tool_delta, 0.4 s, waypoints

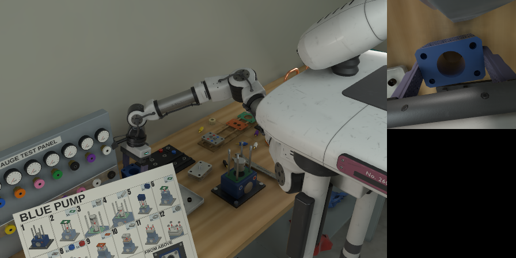R -239 873 1072, -14 98 -15, -72 1 70, 86. Base. Camera 1751, -2 54 84, 100 3 0

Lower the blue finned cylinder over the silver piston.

R459426400510500451490
